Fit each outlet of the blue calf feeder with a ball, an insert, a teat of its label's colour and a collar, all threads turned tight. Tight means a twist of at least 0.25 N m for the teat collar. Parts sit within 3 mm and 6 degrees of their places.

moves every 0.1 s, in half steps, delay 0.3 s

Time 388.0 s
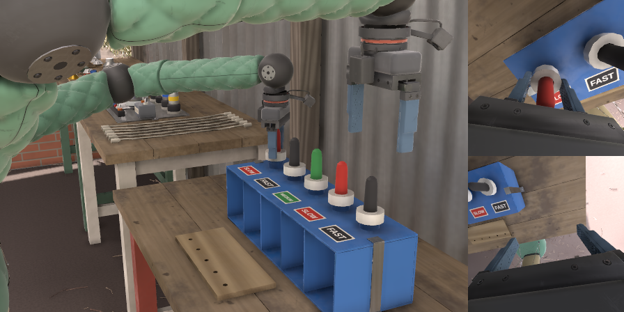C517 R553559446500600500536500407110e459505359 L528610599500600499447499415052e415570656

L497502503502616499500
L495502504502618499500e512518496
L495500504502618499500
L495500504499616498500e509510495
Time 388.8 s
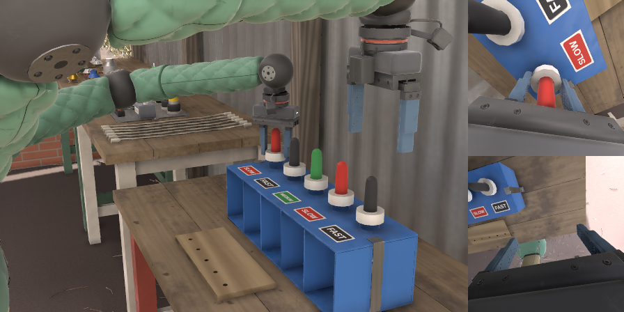C517 R553559446500600500536500407110e459506359 L527611599499600500421499562052e416574656

L498500504499612498500e509512495
L497500503499588498500
L497500503499562498511
L497500503500534500500
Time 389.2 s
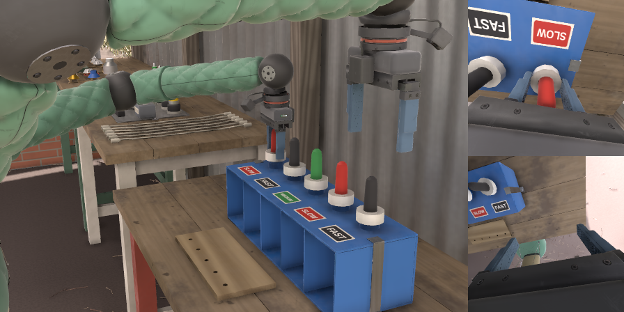C517 R553559446500600500536500407110e459505359 L527611599499600500493500600052e416575656

L497500503500514500500
hold
hold
hold
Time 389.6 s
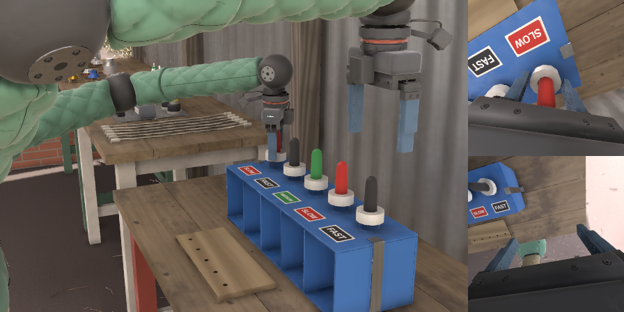C517 R553559446500600500536500407110e459505359 L527611599500600501531499595063e416576656

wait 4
L497496500
hold
hold
hold
L498498501500454500500
L498498501500408500500e508496494
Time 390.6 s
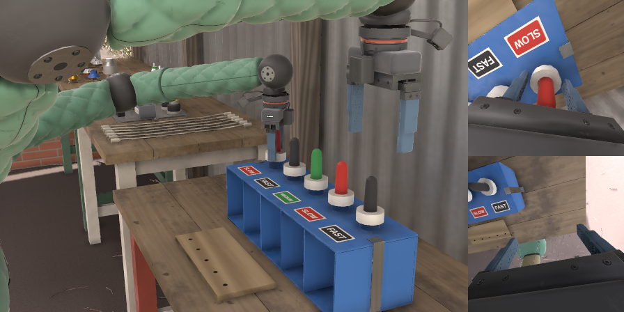C517 R553559446500600500536500407110e459505359 L527611599500600500531500595063e416576656

L498496501499386498500
L497496500499388498500
L497498500500386500500e508498494
L498498501500386500500
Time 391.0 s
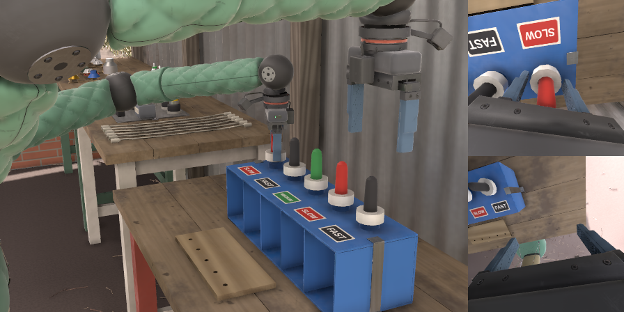C517 R553559446500600500536500407110e459505359 L528611599500600500479500598063e416575656

L498496501500386500500e508496494
L496498501500386500500
L496496501500388500500e506496495
L498498501500384500500
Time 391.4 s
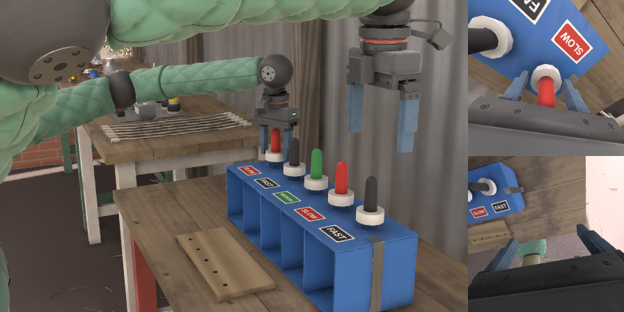C517 R553559446500600500536500407110e459505359 L528611599500600500413500550063e416574656

L498496501500386500500e509494492
L497498500500388500500
L497496500500386500500e508496494
L497498500500386500500
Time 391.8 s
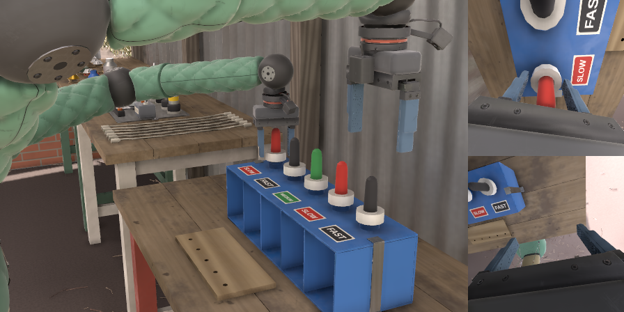C517 R553559446500600500536500407110e459505359 L528611599500600500405500470063e415572656

L498496501500388500500e509494492
L497498503500384500500
L497496503500384500500e508496494
L496498501500388500500
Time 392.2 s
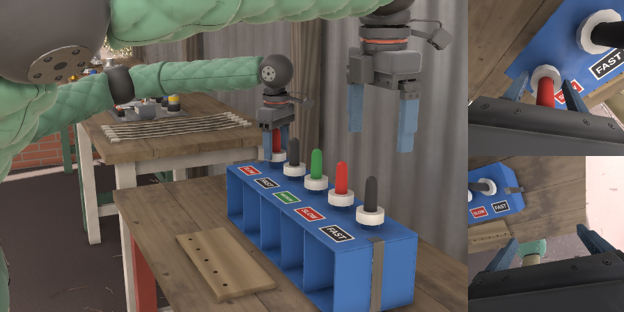C517 R553559446500600500536500407110e459505359 L528611599500600500458500409063e415570656

L497498500502386499500e509494492
L497498500502386499500
L498496501499388498500e509492492
L498498501499386498500
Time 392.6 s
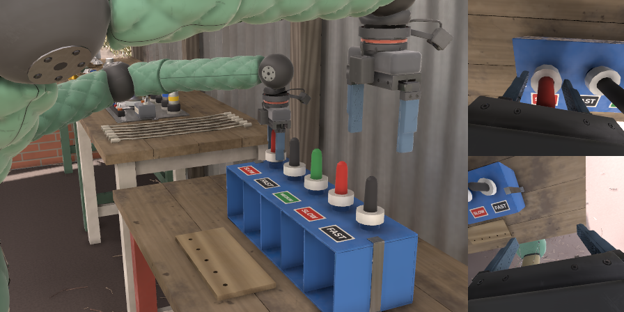C517 R553559446500600500536500407110e459505359 L527611599500600500540501408063e415568655

L497496503500388500500e505488493
L496498501500388500500
L497496500500392500500
L497496500499406498460e509496492
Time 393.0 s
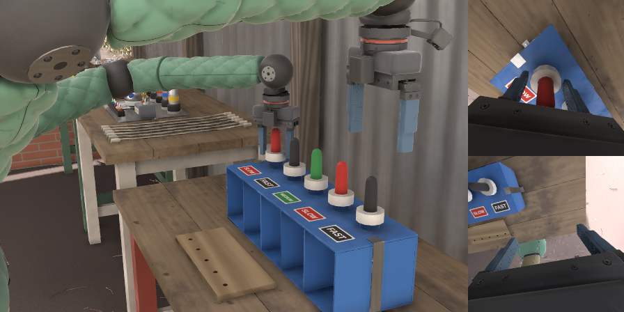C517 R553559446500600500536500407110e459505359 L528611599500600500594500467063e414565655

L498496501499442498460
L497496503500472500460
L496498501500492500460
L498498501500498500490
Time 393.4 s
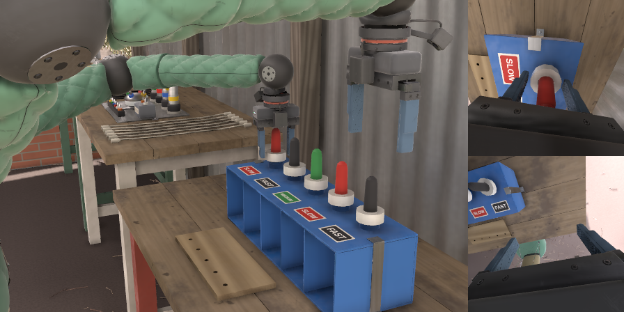C517 R553559446500600500536500407110e459505359 L528611599500600500595500531062e414562655

L498498501500502500490
L498498501500502500490
hold
hold
hold
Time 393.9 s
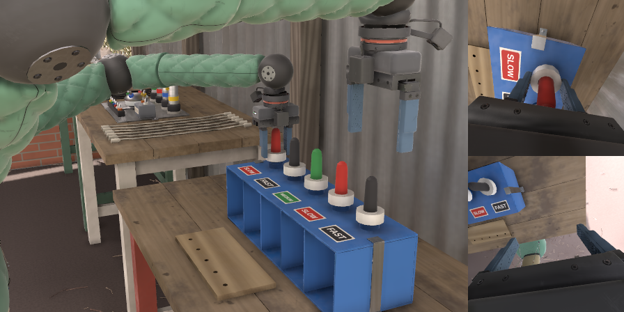C517 R553559446500600500536500407110e459505359 L528611599500600500594500534053e414562655

L498498501500546500500
L498498501500592500500e512516496
L498498501500614500500
L498498501500614500500e512518496
L498498501500616500500
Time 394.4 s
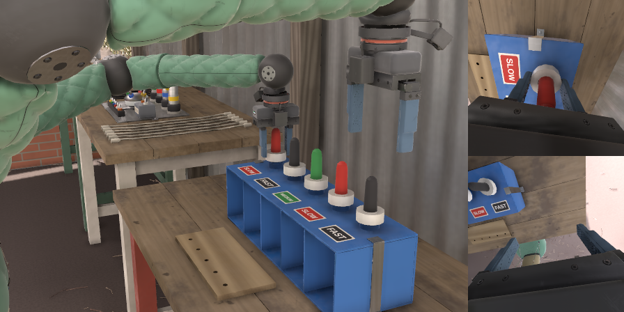C517 R553559446500600500536500407110e459505359 L528611599500600500600500502053e414564655

L498498501500616500500e512518496
L498498501500616500500
L498498501500616500500e512518496
L498498501500616500500
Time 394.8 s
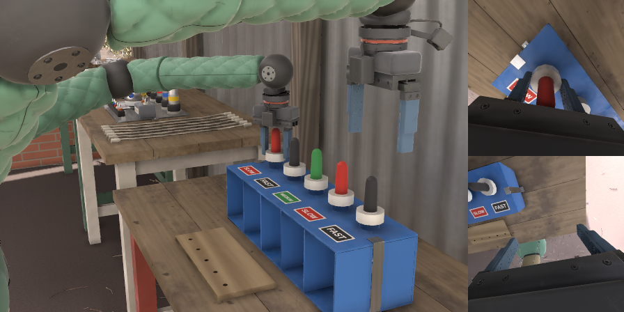C517 R553559446500600500536500407110e459505359 L528611599500600500569500428053e414566655

L498498501500618500500e513518494
L498498501500616500500
L497498503500614500500e509512495
L497498503500616500500
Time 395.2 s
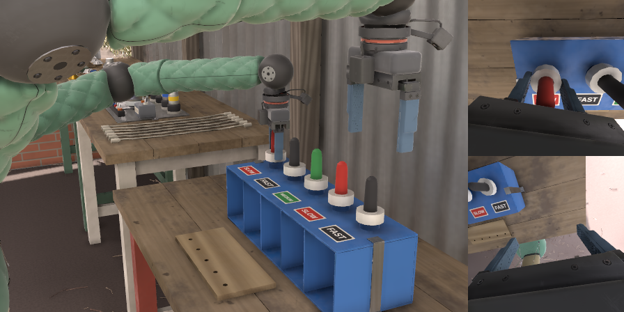C517 R553559446500600500536500407110e459505359 L528611599500600500493500400053e415569656

L497498503500614500500e513516494
L498498501500616500500
L498498501500614500500e511512494
L498498501500616500500
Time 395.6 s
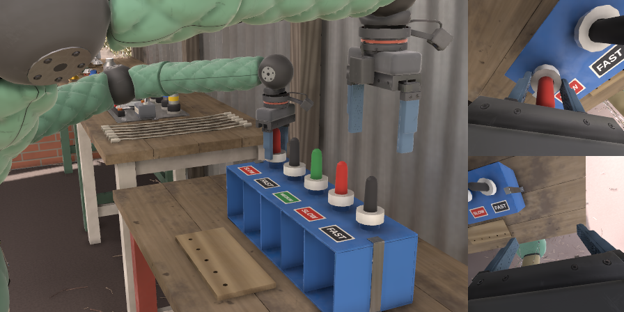C517 R553559446500600500536500407110e459505359 L528611599500600500421500439053e415571656

L497498503500616500500e509512495
L497498503500616500500
L497498503500616500500
L498498501500616500500e511512494
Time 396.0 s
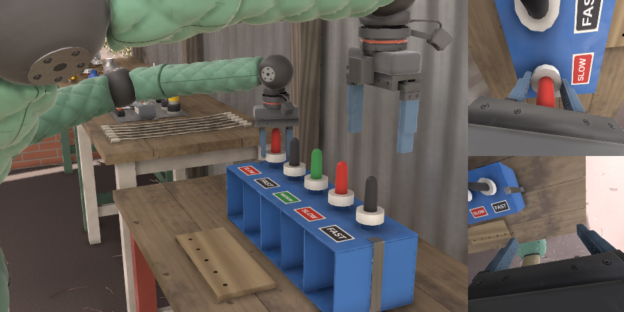C517 R553559446500600500536500407110e459505359 L528611599500600500401500516053e415573656

L498498501500614500500
L498498501500614500500
L498498501500614500500e512512493
L498498501500608500500
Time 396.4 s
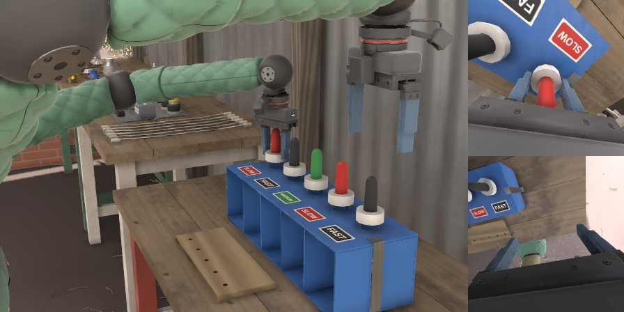C517 R553559446500600500536500407110e459505359 L527611599500600500447500585053e416575656

L498498501500596500510
L498498501500560500500e512508493
hold
L498498501500504500500
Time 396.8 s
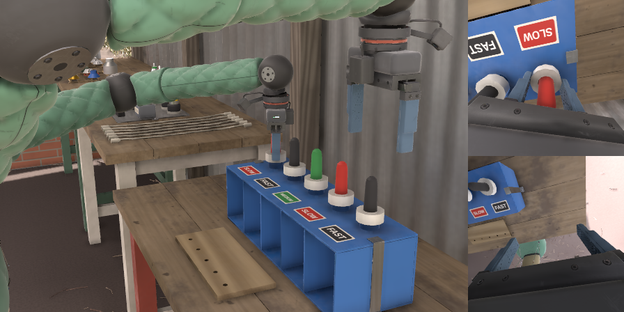C517 R553559446500600500536500407110e459506359 L527611599500600500521500598053e416577656

hold
hold
hold
hold
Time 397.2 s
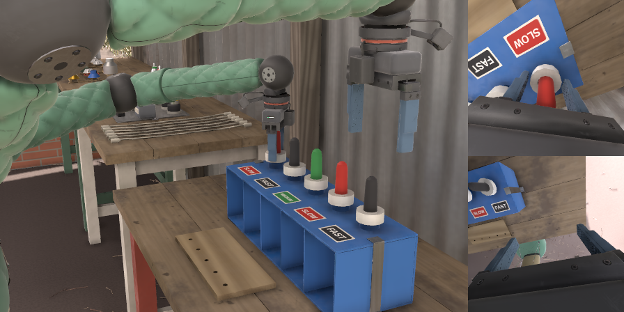C517 R553559446500600500536500407110e459505359 L528612599499600500532500595063e416576656

L496498501500454500500
L496498501500408500500e506496495
L498498501502388499500
L498496501502386499500
L497498500500388500500e506498495
L497498500499386498500
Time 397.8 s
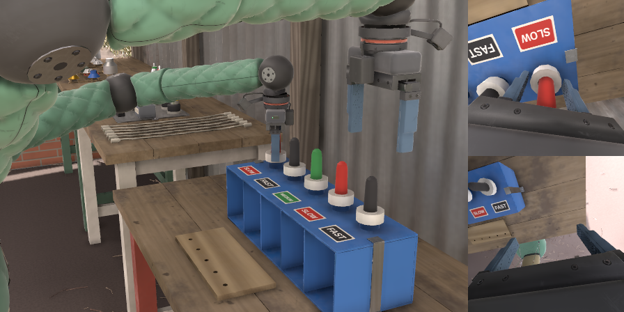C517 R553559446500600500536500407110e459505359 L527612599499600500489500599063e416575656

L497496500499384498500
L496498501500386500500e508496494
L497498503500384500500
L498496501500388500500
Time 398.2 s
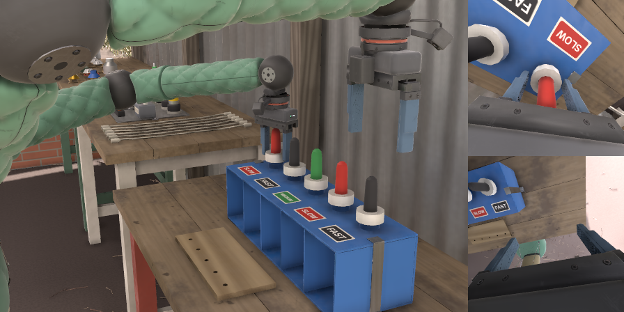C517 R553559446500600500536500407110e459505359 L528611599500600500420500559063e416574656

L498496501500386500500e508496494
L498496501500384500500
L497496500500384500500e508496494
L497500500500386500500
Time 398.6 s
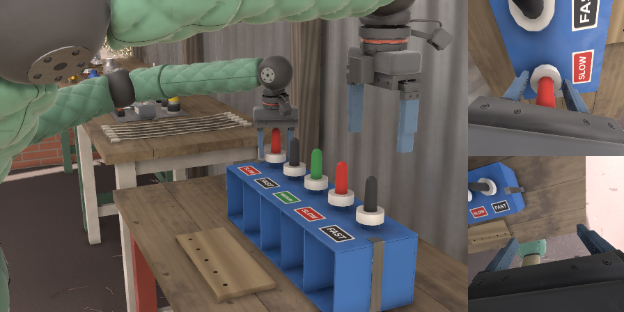C517 R553559446500600500536500407110e459505359 L528612599500600500402500480063e415572656

L497498500500386500500e509494492
L497496503500388500500
L497494503499384498500e508494494
L497498503499384498500
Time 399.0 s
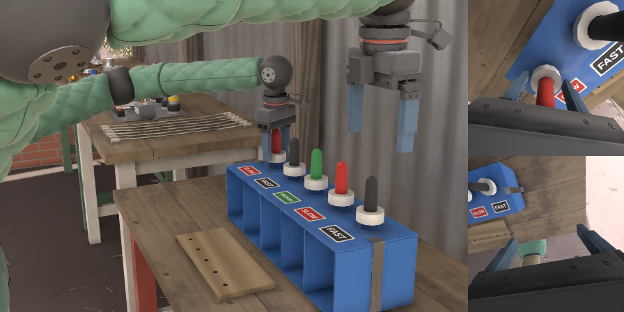C517 R553559446500600500536500407110e459505359 L528612599500600500449500414063e415570656

L497498500500386500500e509494492
L497498500500384500500
L497496500500388500500e511492491
L497498503500386500500
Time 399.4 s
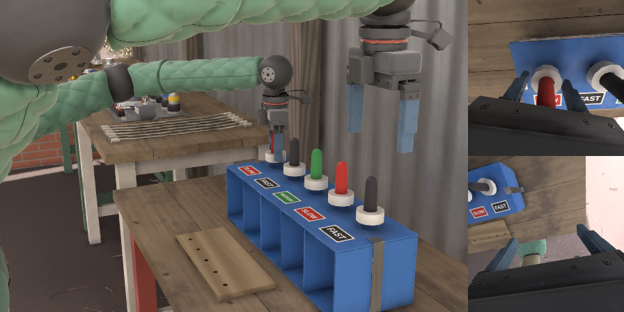C517 R553559446500600500536500407110e459505359 L528612599500600500530500405063e415568656

L498496501500386500500e505492493
L497498500499388498500
L497496500500404500500
L497496503500420500460e509494492
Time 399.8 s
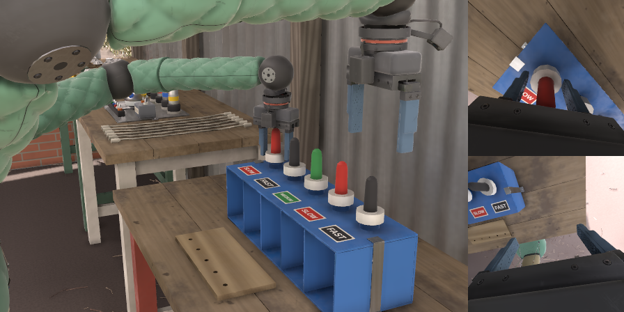C517 R553559446500600500536500407110e459505359 L528612599500600500591501458063e414565655

L498496501500450500460
L497496500500476500460
L496498501500494500460
L498500501500500500490
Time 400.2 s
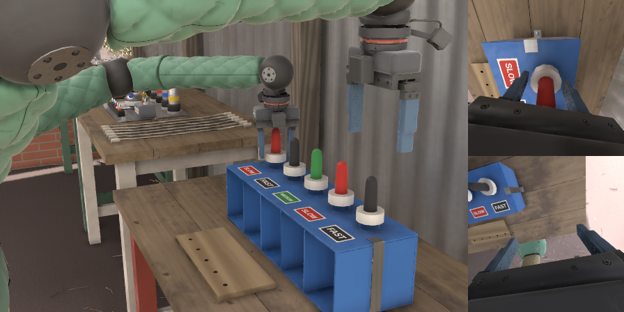C517 R553559446500600500536500407110e459505359 L528612599499600500599501517063e414564655

L498500501500500500490
L498500501499500498490
hold
hold
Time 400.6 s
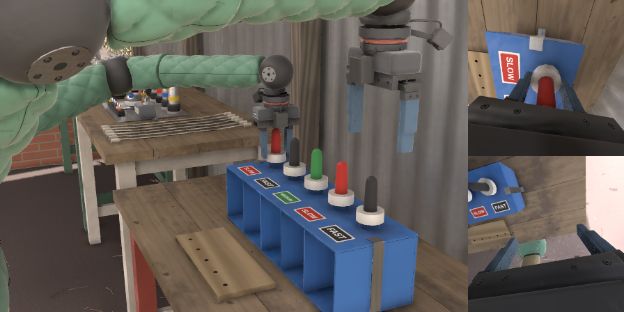C517 R553559446500600500536500407110e459505359 L528611599499600500596501527052e414563655

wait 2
L498500501502548499500
L498500501502594499500e512516496
L498500501499614498500
L498500501499614498500e509518498
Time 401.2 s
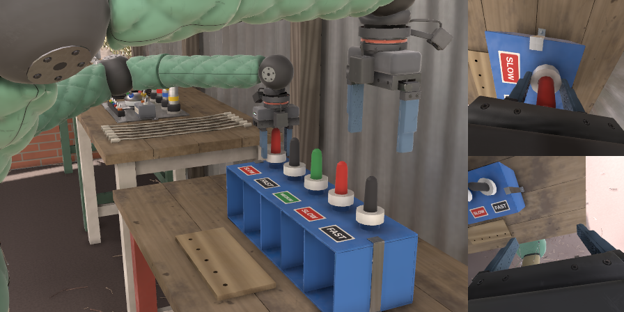C517 R553559446500600500536500407110e459505359 L528611599499600500599500516052e414564655

L498500501500614500500
L498500501500618500500
L498500501499618498500e510520497
L498500501499618498500
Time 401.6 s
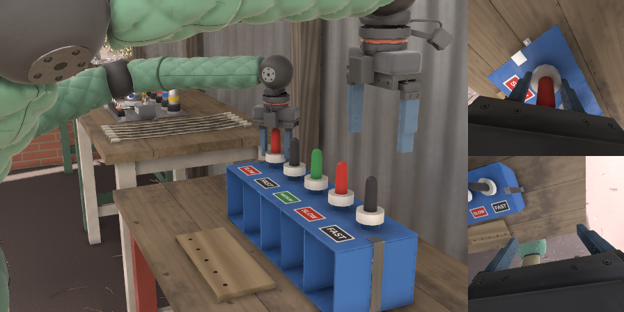C517 R553559446500600500536500407110e459505359 L528611599500600500579501439052e415566655

L498500501500614500500
L498500501500614500500e513518494
L498500501500612500500
L497500503500616500500e513514494
